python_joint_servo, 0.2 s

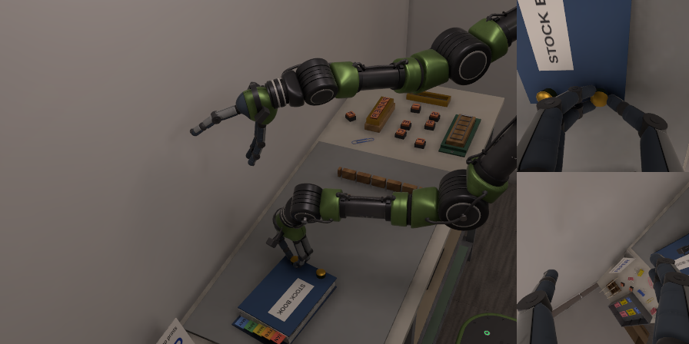R joints -48 65 37 -26 -21 -158, 717 422 480, 56 40 -73, -54 -49 -69, 126, tips 0 -75 145, 12 74 147, -12 74 146. L joints 14 20 68 22 -56 142, 629 327 64, -4 1 -100, 96 -28 -4, 13, tips 0 13 143, 12 -18 146, -12 -16 146. Torso joints 782. Base. Camera 97 1275 1243, 42 -65 -63, -88 -47 -10
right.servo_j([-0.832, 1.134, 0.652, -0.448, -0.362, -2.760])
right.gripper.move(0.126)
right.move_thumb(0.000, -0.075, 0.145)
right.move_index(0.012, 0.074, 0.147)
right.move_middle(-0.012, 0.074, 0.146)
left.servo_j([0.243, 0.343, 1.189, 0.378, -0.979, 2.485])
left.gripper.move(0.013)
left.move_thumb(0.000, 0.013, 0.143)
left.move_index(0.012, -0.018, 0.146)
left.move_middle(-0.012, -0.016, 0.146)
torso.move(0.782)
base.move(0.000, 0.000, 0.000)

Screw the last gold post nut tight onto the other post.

right.servo_j([-0.832, 1.132, 0.657, -0.446, -0.364, -2.763])
right.move_index(0.012, 0.074, 0.146)
right.move_middle(-0.012, 0.074, 0.147)
left.servo_j([0.275, 0.387, 1.126, 0.577, -1.152, 2.046])
left.gripper.move(0.000)
left.move_thumb(0.000, -0.003, 0.136)
left.move_index(0.012, -0.001, 0.140)
left.move_middle(-0.012, -0.002, 0.140)
